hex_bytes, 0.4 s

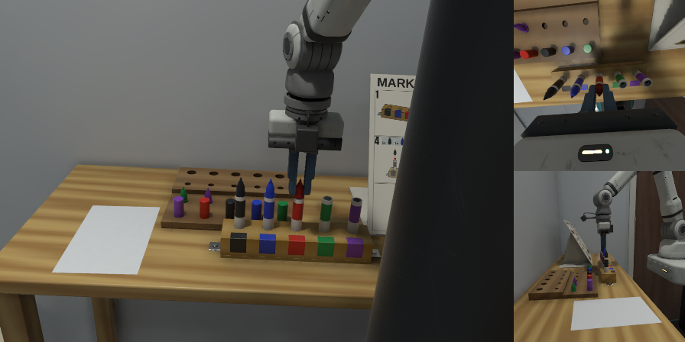R 84 341 669, 0 100 -1, 100 0 -2, 13. Base. Camera 463, 2 43 90, 100 -4 0

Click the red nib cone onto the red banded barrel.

7FC80288A800800800FFF800800800
